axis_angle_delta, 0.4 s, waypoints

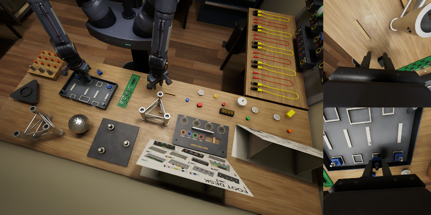R 420 -138 61, 0 0 -100, -6 -100 0, 25. L 368 301 66, 0 0 -100, 77 -64 0, 35. Base. Camera 839 422 858, -39 -7 -92, -25 97 3

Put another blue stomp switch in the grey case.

right position: 0.0 0.0 -1.0; rotation: 0.71 -0.70 0.09 0.2; gripper: 0.0
left position: 0.0 0.0 0.0
